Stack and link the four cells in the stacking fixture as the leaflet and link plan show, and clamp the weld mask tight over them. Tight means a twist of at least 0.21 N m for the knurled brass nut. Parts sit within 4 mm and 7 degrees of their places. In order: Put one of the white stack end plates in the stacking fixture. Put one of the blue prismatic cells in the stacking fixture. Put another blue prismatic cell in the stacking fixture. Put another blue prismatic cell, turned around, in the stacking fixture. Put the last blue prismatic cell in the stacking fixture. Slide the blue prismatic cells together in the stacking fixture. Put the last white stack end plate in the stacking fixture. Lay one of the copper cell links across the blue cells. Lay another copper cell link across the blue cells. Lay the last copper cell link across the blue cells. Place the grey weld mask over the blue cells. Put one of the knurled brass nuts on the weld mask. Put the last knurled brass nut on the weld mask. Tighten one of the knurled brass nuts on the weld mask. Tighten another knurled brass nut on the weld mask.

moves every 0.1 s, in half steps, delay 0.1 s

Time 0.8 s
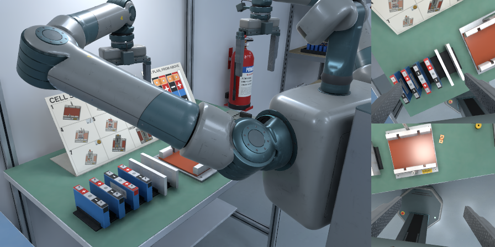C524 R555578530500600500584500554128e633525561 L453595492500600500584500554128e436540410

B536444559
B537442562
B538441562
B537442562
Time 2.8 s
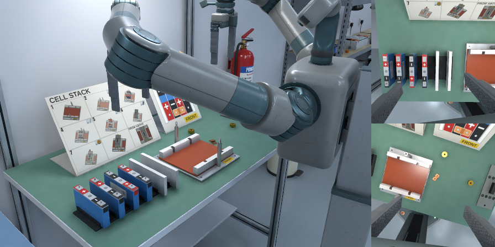C524 R533578571500600500553500585128e590525632 L457595494500600500553500585128e476540412

hold
hold
L510510503500502500460
L518528506500504500460
L531560509500506500460
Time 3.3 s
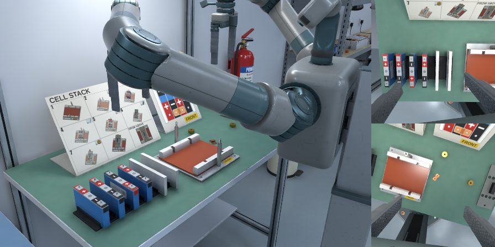C524 R533578571500600500553500585128e590525632 L457596494500600500554500584111e475541412

L543588512500508500460e486530501
L555612513500510500460e482536502
L561624516500512500472e479538508
L565630518500514500500e474542516
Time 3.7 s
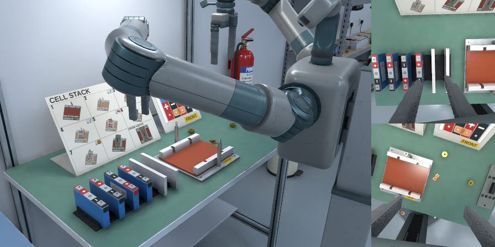C524 R533578571500600500553500585128e590525632 L464612496500600499558500582033e473547412

L565632518500514500500e472546523
L559626515502512500500e473544528
L551614513502510500500
L535588509502508500500
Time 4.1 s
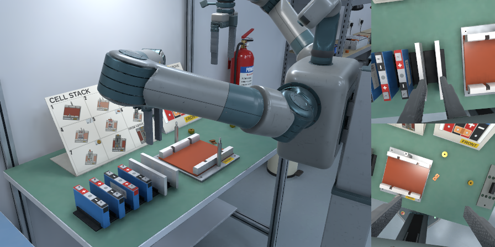C524 R533578571500600500553500585128e590525632 L475635499500600499564501577030e468554417

L520560506
L508532501
L504512500
hold
